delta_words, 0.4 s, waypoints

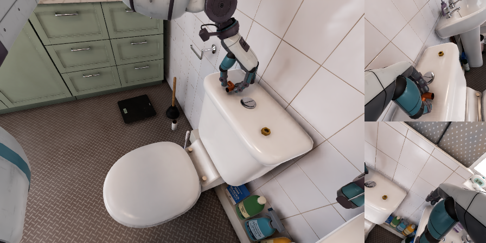R 264 171 77, 0 100 0, 93 0 38, 119, tips 21 -14 152, 30 130 154, 6 130 155. L 207 371 476, 0 100 8, -92 -3 39, 25, tips 21 -34 153, 30 -80 155, 6 -79 154. Camera 749, 6 78 62, 100 -8 0

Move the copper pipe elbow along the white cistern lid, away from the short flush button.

R right 0 L right 29 up 11 away 47 tipaway 2 cw 17 tipright 2 close 15t501488498i499509498m500503499
